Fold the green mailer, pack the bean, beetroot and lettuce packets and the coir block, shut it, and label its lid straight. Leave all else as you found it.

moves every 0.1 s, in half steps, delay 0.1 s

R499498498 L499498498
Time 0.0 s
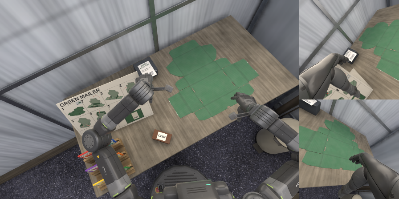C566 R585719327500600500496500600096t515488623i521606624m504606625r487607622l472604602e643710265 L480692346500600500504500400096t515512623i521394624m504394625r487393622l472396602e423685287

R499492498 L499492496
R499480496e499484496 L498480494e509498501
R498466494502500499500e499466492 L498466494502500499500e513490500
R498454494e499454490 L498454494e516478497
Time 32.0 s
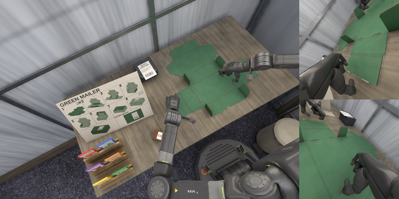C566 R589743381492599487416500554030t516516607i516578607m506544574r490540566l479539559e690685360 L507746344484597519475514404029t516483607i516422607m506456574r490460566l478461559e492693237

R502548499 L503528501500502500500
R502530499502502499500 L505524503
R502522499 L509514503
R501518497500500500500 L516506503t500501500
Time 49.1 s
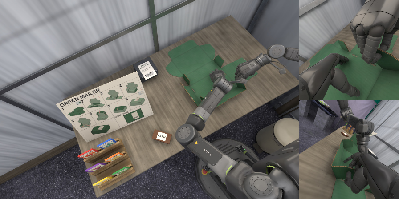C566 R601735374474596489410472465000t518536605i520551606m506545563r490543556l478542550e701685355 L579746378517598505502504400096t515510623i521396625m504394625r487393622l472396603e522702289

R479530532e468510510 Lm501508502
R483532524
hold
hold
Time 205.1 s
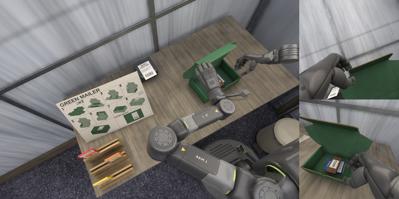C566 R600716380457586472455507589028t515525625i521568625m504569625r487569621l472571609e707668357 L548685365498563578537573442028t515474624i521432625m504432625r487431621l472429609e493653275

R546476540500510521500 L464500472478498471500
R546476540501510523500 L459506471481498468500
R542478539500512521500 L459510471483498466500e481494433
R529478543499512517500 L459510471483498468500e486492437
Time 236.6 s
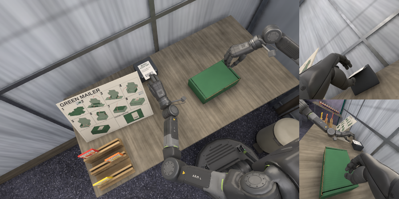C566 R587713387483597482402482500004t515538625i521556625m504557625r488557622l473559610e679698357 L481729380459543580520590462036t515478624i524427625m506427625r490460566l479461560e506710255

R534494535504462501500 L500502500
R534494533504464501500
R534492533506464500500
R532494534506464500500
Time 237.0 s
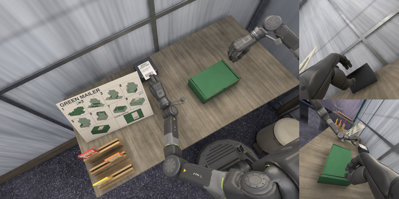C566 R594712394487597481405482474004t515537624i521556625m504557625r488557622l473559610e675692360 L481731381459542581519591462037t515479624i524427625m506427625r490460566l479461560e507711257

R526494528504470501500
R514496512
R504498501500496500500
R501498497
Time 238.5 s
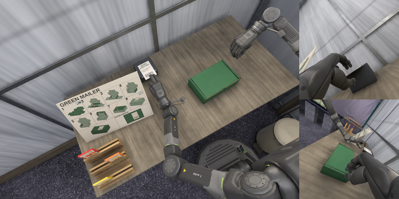C566 R598711399490598481411482458004t515537624i521556625m504557625r488557622l473559610e669687363 L481731381459542581519591462037t515479624i524427625m506427625r490460566l479461560e507711257

L485498532
L487496531500498500500
L491496518
hold
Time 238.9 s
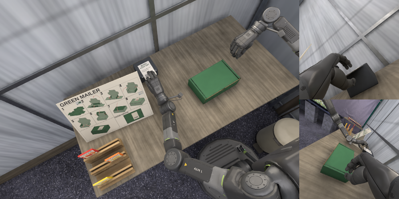C566 R598711399490598481411482458004t515537624i521556625m504557625r488557622l473559610e669687363 L477731388459542580520591462037t515479624i524427625m506427625r490460566l479461560e509709265

hold
L501496497
hold
Lt500494500i500505500m500505500
hold
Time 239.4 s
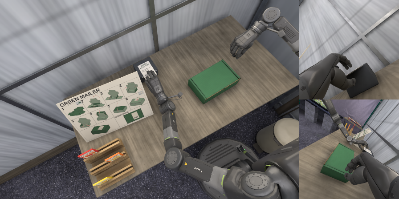C566 R598711399490598481411482459004t515537624i521556625m504557625r488557622l473559610e669687363 L477731388458542580520591462037t515479624i524427625m506427625r490460566l479461560e509709266

Lt500494500i500505500m500505500
Lt500495500i500505500m500505500
Lt500496500i500505500m500505500
Lt500496500i500505500m500505500
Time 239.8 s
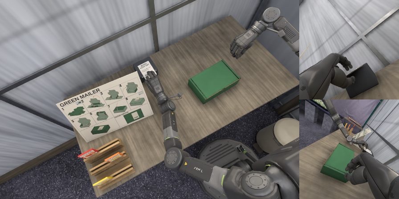C566 R598711399490598481411482458004t515537624i521556625m504557625r488557622l473559610e669687363 L477731388458542580520591462024t515472625i524433625m506433625r490460566l479461560e509709266

Lt500496500i500505500m500505500
Lt499495500i500505500m500505500
Lt499495500i500505500m500505500
Lt500495500i500505500m500505500
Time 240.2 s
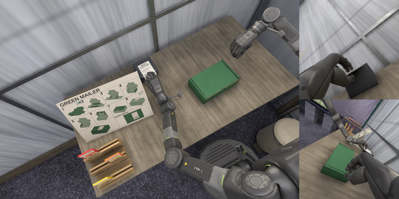C566 R598711399490598481411482458004t515537624i521556625m504557625r488557622l473559610e669687363 L477731388458542580520591462013t515467625i524440625m506439625r490460566l479461560e509709266

Lt500495500i500505500m500505500
Lt500495500i500505500m500505500
Lt500495500i500503500m500505500
Lt500498499i500502499m500501499
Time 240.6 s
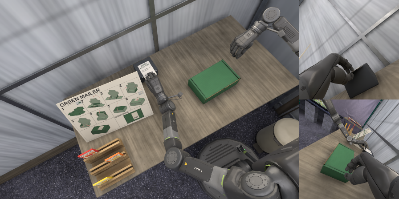C566 R598711399490598481411482458004t515537624i521556625m504557625r488557622l473559610e669687363 L477731388458542580520591463002t515461625i524445626m507445626r490460566l479461560e509709266

Lt501494497i499504498m499503498r500500499l500500499
Lt501490496i499505498m499504497r500500497l500500497
L501494497t501489496i498506498m499506497l501500497
L503486495t501491497r500500497
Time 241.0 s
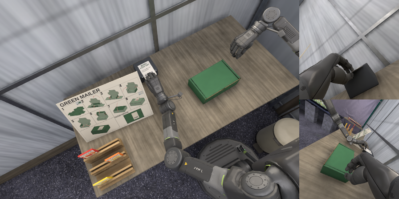C566 R598711399490598481411482458004t515537624i521556625m504557625r488557622l473559610e669687363 L477731388458542580520591463000t515460624i524446625m506445625r490460565l479461559e509709266

L503478495r500500497l501499497
L504468492i499507497
L506452487i499506498r500500497
L508440485r500500497l500500498
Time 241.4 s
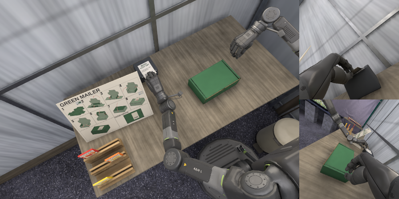C566 R598711399490598481411482459004t515537624i521556625m504557625r488557622l473559610e669687363 L477727388458543580520590462000t515458623i523447625m506447625r490460561l479460555e508709264

L506426486l500500498
L506416487r500499497l500500498e475478481
L527426485e479480479
L567456479e492498482
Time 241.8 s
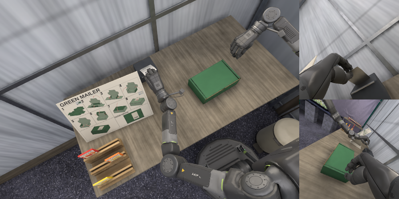C566 R598711399490598481411482458004t515537624i521556625m504557625r488557622l473559610e669687363 L479713385458543580520590462000t515458623i523447625m506447625r490460558l479460553e504706259

L598482473t500492497r499499499l500499499e505514484
L607490472498498501500e512518490
L607488474497498499500e516520497
L607488474r500499499l500499499e520524502
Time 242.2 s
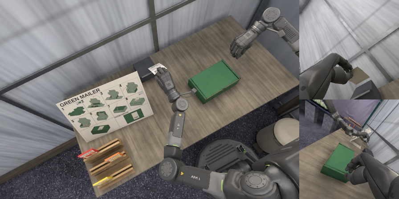C566 R598711399490598481411482458004t515537624i521556625m504557625r488557622l473559610e669687363 L496707380458543580520590462000t515458623i523447625m506447625r490459557l478459551e503707255

L605490473499498498500e525526507
L607490472e531528511
L605490473498498501500e535530516
L605488473498498501500e538532521
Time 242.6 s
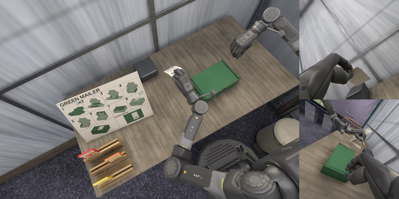C566 R598711399490598481411482458004t515537624i521556625m504557625r488557622l473559610e669687363 L518705375457544579522590461000t515458623i523447625m506447625r490458556l478458551e509713256

L605488473497498499500e545532523
L607488472e552532525
L605490475e557532528
L602494478497498499500e562532531
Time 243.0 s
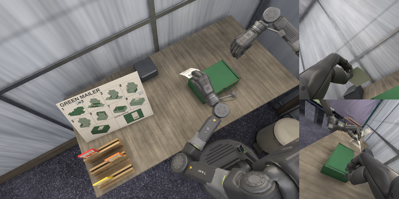C566 R598711399490598481411482458004t515537624i521556625m504557625r488557622l473559610e669687363 L540703369457546578523589460000t515458623i523447625m506447625r490458556l478458551e518719260

L593496489e564526536
L582504507e563520539
L571516526e561514539
L564520536e557506541
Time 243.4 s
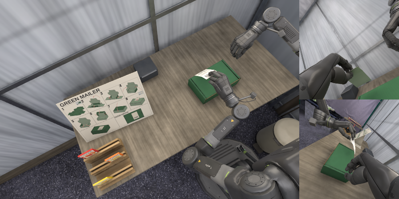C566 R598711399490598481411482458004t515537624i521556625m504557625r488557622l473559610e669687363 L560703367456547577523588459000t515458623i523447625m506447625r490458556l478458551e531725268

L548516531
L524508515
Lt499493498r500499500
hold
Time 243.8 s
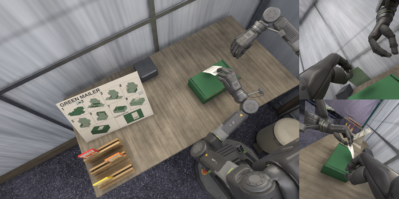C566 R599711399489598481411482458004t515537624i521556625m504557625r488557622l473559610e669687363 L570707374456547576523588459000t515458623i523447625m506447625r490458556l478458551e540726274

hold
hold
hold
hold
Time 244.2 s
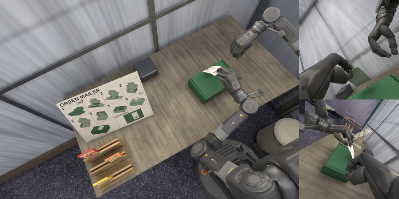C566 R598711399490598481411482458004t515537624i521556625m504557625r488557622l473559610e669687363 L570707374456547577523588459000t514458624i523447625m506446625r490457556l478458551e540726274

L497498497
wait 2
L499498496
hold
R496498495 L499500496
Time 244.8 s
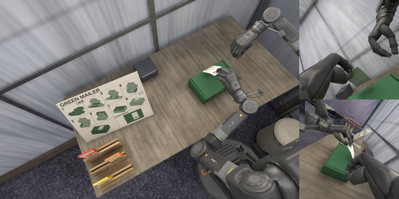C566 R599711399490598481411482458004t515537624i521556625m504557625r488557622l473559610e669687363 L570707374456547577523588459000t514458624i523447625m506446625r490457556l478458551e540726273

R480502490 L499510498501498497500
R460506481 L500522500
R449508478 L502528499503498497500
R448508477 L502528499503498497500
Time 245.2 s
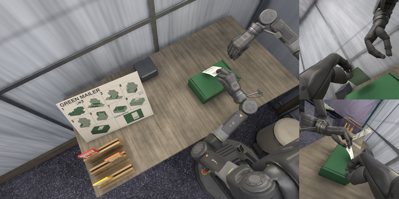C566 R592713397490598481411482458004t515537624i521556625m504557625r488557622l473559610e665688363 L570711374456547577525588460000t514458624i523447625m506446625r490457556l478458551e541727272

R451506478 L502518499501498497500
R451508478 L501506497
R451508478 L503510491
R450508476 L507520483
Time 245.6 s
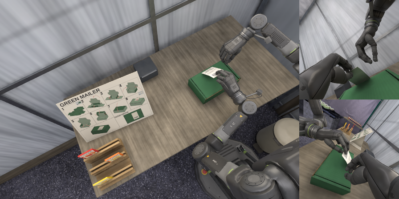C566 R583715393490598481411482458004t515537624i521556625m504557625r488557622l473559610e661689362 L570714374456547576526588461000t514458624i523447625m506446625r490457556l478458551e542728272

R450508476 L508528480
R450512476 L507526483
R442528470e468508491 L505522488e498502494
R440544464 L501516491
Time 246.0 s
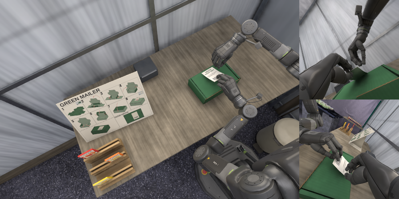C566 R572717388490598481411482458004t515537624i521556625m504557625r488557622l473559610e654690361 L572720371456547576526588461000t514458624i523447625m506446625r490457556l478458551e543729269

R457546470 L501508496
R477538482
R494526494
R499522496
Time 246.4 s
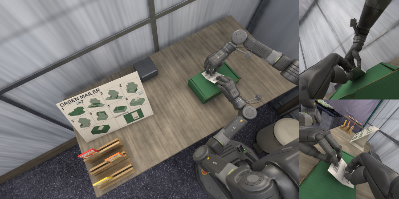C566 R565726384490598481411482458004t515538624i521556625m504557625r488557622l473559610e649693358 L572722370456547576526588461000t514458624i523447625m506446625r490457556l478458551e543729269

R501520497
R501520496
Rt499497501 Lt500491497
Rt499496502
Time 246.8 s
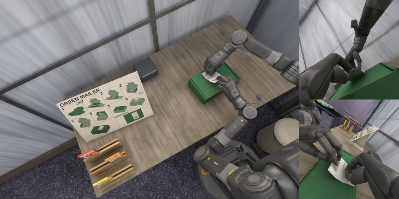C566 R565727384489598481411482459001t516540623i521556625m504557625r488557622l473559610e648694358 L572722370456547576526588461000t514459624i523448625m506447625r490457556l478458551e543729269

Rt498495502m499500500
hold
Rt498494502
Lt500495498i500502499m500502499
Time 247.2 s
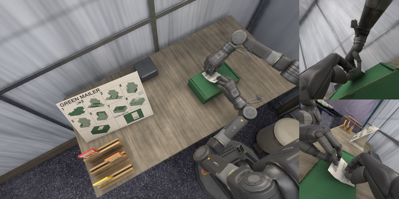C566 R565727384489598481411482458001t516540624i521556625m504557625r488557622l473559610e648693358 L572722370456547576526588461000t514459624i523448625m506446625r490457556l478458551e543729269

Rt498493502 L497494497t500499500i500499500m500501500
Rt497493502 Lt500501500m500499500
L499494496t500501500i500498500m500498500
Rt497492502 Lt500501499i500497500m500497500
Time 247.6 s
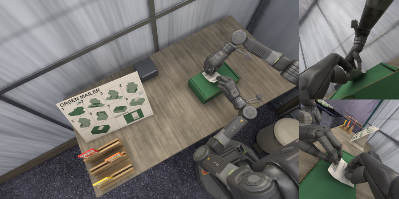C566 R565727384489598481411482458002t516539624i521556625m504557625r488557622l473559610e648693358 L572721370456547576526588461000t514462625i523447625m506446625r490457556l478458551e543729269

L499496498t500501499i500496500m500496500
Rt497492501 L499496498t501507499i500491500m500491500r500502503l500501503
Rm501500500 L501496496t501511499i500488500m500489500r500503504
Rt496491501 L502496493t502510499r500501505l501502506
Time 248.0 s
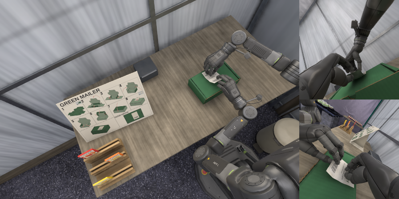C566 R564727384489598481411482458003t516538624i521556625m504556625r488557622l473559610e648693358 L572721370456547576526588461014t514469625i523441625m506439625r490458557l478459552e543729269

L505498490t501507499r500501503l500501504
Rt496492502 L506498486t501502499l500500503
Rt497494501i500499499r500499500l500499500 L509498482t500499499r500500502l500500502
Rt498502500i500497499m500499500r500494500l500494500 L512496477t500497499r500500502
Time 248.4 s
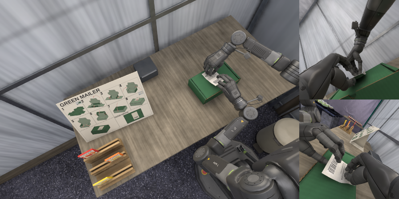C566 R564727384489598481411482458003t518538624i521556625m505556625r488556622l473559610e648694358 L573721368456547577526588462031t516479624i523433625m506432625r490460562l478460557e543730268

Rt498504499i500496499 L515496476t500496499r500500502
Rt498504499r500502500l500502500 L518496471r500500502l501500501
Rt498504498m500498499 L514500472t499497501i501500501r500500502
Rt499503499 L514498470r500500502
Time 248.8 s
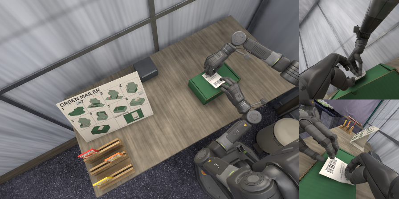C566 R564728383489598481411482458000t517542623i521554625m505556624r488554622l473556610e648694358 L576720364456547577526588461028t516476623i523433625m506432625r490460564l479460558e544731266

Rt499501499 L517496467l500501501
Rt499501500 L516496472
hold
Rt499502500
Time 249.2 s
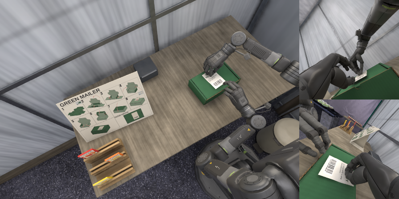C566 R564728383488598481411481458000t516542622i521554625m505555624r488557622l473559610e648694358 L579720358456547577526588461026t515474624i524433626m506432625r490460566l479461559e546733262

R504514501 L498500501
hold
Rt499501500
Rt499500500i499499499m500499501
Rt499499500
L499500503
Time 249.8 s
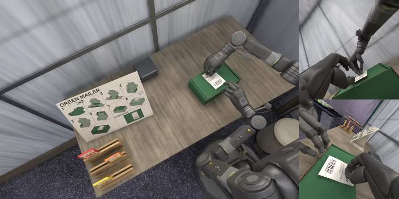C566 R564728383488598481411481458000t516543622i521555625m505556624r488557622l473559610e648694358 L579720358456547577526588461026t515474624i524433626m506432625r490460566l479461559e546733262

Ri500499500 Le498496507
Rt499501500i500498500 L501500502
Rt499503499i500497499
hold
